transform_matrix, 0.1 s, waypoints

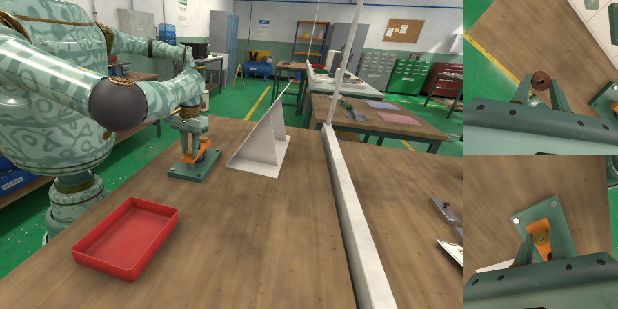R 434 -61 83, 0 -1 -100, -88 48 0, 29. L 438 337 143, 33 8 -94, 25 -97 0, 35. Base. Camera 523 -742 425, 6 89 -46, 100 -4 6
right matrix: -0.476 -0.880 -0.003 0.434 -0.880 0.476 -0.011 -0.061 0.011 -0.003 -1.000 0.083; gripper: 0.029
left matrix: 0.911 0.248 0.329 0.438 0.234 -0.969 0.083 0.337 0.339 0.002 -0.941 0.143; gripper: 0.035
base: 0.000 0.000 0.000

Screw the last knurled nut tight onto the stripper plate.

right matrix: -0.468 -0.884 -0.006 0.434 -0.884 0.468 -0.013 -0.061 0.014 -0.001 -1.000 0.083; gripper: 0.046
left matrix: 0.914 0.239 0.328 0.437 0.225 -0.971 0.080 0.336 0.338 0.001 -0.941 0.144; gripper: 0.025
